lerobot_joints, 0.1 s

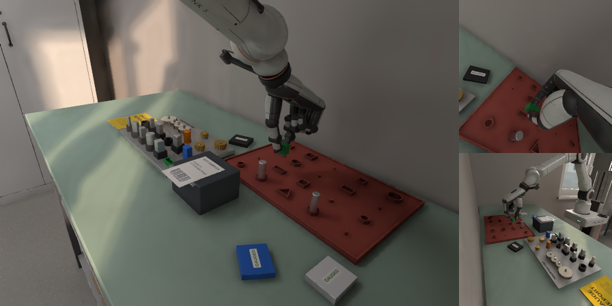R joints -7 32 86 -18 30 8, 793 90 91, 0 1 -100, 100 -2 0, 1, tips 21 49 176, 23 81 177, 9 62 98, -14 57 87, -30 57 78. Torso joints 479. Base. Camera 278 -319 394, 57 68 -46, 78 -63 3
{"j1.pos": -6.6, "j2.pos": 31.8, "j3.pos": 85.9, "j4.pos": -17.7, "j5.pos": 29.7, "j6.pos": 8.0, "grip.pos": 1, "thumb_x.pos": 21.4, "thumb_y.pos": 49.4, "thumb_z.pos": 175.9, "index_x.pos": 22.9, "index_y.pos": 81.3, "index_z.pos": 177.4, "middle_x.pos": 9.1, "middle_y.pos": 61.8, "middle_z.pos": 97.8, "ring_x.pos": -13.8, "ring_y.pos": 57.1, "ring_z.pos": 87.1, "little_x.pos": -29.8, "little_y.pos": 56.6, "little_z.pos": 78.3, "t1.pos": 479.1, "forward.pos": 0.0, "left.pos": 0.0, "turn_left.pos": 0.0}

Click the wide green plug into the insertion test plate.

{"j1.pos": -7.8, "j2.pos": 28.7, "j3.pos": 86.6, "j4.pos": -19.2, "j5.pos": 33.3, "j6.pos": 8.9, "grip.pos": 0, "thumb_x.pos": 23.6, "thumb_y.pos": 72.1, "thumb_z.pos": 168.3, "index_x.pos": 26.5, "index_y.pos": 59.8, "index_z.pos": 168.9, "middle_x.pos": 9.1, "middle_y.pos": 61.8, "middle_z.pos": 93.8, "ring_x.pos": -13.8, "ring_y.pos": 58.1, "ring_z.pos": 83.1, "little_x.pos": -29.8, "little_y.pos": 57.6, "little_z.pos": 75.4, "t1.pos": 479.0, "forward.pos": 0.0, "left.pos": 0.1, "turn_left.pos": 0.0}
